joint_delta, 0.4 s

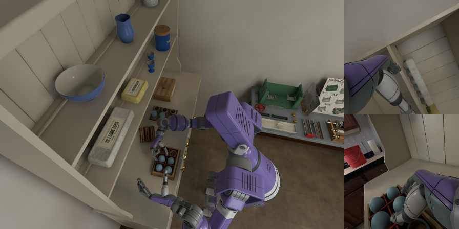R joints 64 18 -28 86 86 -78 9, 486 28 64, -55 59 -59, 73 68 0, 39, tips 15 8 124, 15 81 126, 7 44 68, -10 41 60. L joints 41 43 35 141 68 -68 109, 440 258 394, 54 -84 11, -84 -53 12, 96, tips 15 12 123, 21 -106 124, 4 -106 125, -13 -107 122. Torso joints 426. Base. Camera 294 497 1197, 14 -58 -80, -97 -24 0

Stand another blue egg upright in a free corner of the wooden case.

R512553551511485520561498t499503500i500501500m500500505r500499505 B500500500
